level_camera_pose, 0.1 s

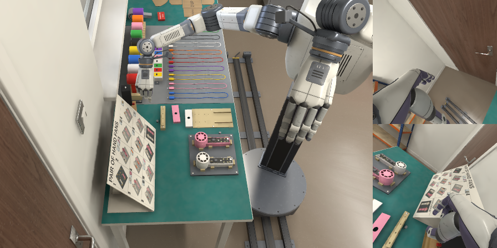R -135 1146 1012, 1 100 -1, -4 -1 -100, 18, tips 15 23 124, 15 68 125, 6 43 74, -10 40 66, -21 39 60. L 242 568 453, 0 100 0, 41 0 91, 96, tips 15 12 123, 21 -106 124, 4 -106 125, -13 -107 122, -28 -104 102. Base. Camera 1342, 2 80 60, 100 -2 0
R466787503501600499496499400018t500500500i500500500m500500500r500500500l500500500 L561642363500600500541500591096t500500500i500500500m500500500r500500500l500500500 B500500500

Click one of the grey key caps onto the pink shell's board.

R468797503501600499494499400006t501510498i502488497m500500499r500500499l501500500
